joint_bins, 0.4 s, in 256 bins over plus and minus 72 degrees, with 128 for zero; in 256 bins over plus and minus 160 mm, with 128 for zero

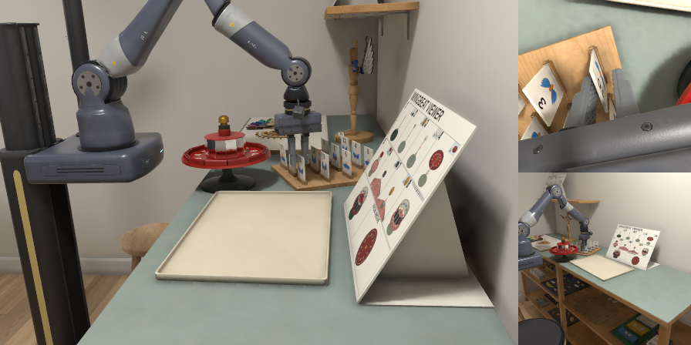R joints 3 53 75 0 51 -114, 577 -27 73, 0 0 -100, -93 -36 0, 20. Torso joints 585. Base. Camera 627 -1249 398, -12 95 -28, 99 11 -5

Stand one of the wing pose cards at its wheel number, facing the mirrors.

128 128 128 128 128 128 0 128 128 128 128
